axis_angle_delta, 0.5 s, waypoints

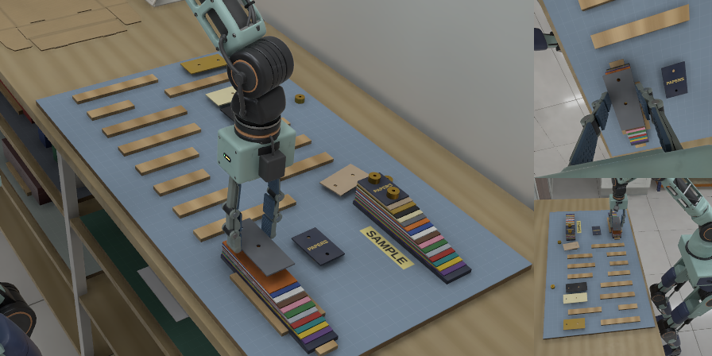R 395 -340 91, 0 0 -100, 100 1 0, 49. Base. Camera -142 -1113 894, 47 65 -60, 83 -55 5

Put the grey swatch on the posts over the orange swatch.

position: 0.0 0.0 -1.0; gripper: 4.5
base: 0.0 0.0 0.0
